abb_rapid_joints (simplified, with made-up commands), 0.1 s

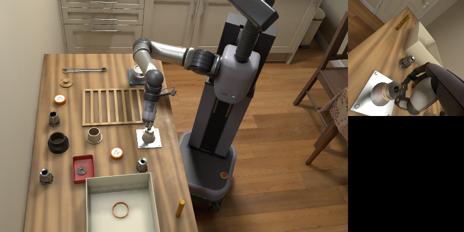R joints 145 94 51 127 81 71 -154, 426 -272 90, 0 0 -100, 98 17 0, 6, tips 14 25 90, 15 51 92, 6 38 53, -8 36 47. Torso joints 677. Base. Camera 1262 -54 1164, -65 -10 -75, -30 94 13
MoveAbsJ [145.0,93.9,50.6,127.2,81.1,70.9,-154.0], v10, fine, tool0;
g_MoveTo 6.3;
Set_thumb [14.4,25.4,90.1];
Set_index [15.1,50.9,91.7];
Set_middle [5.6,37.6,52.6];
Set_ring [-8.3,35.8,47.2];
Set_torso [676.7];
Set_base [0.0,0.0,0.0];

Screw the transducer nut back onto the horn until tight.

MoveAbsJ [144.5,94.5,50.1,127.4,80.3,70.3,-154.1], v30, fine, tool0;
g_MoveTo 0.0;
Set_thumb [15.6,31.2,87.7];
Set_index [16.1,45.1,89.0];
Set_middle [5.6,37.7,52.5];
Set_ring [-8.3,35.0,47.9];
Set_base [0.1,0.0,0.0];
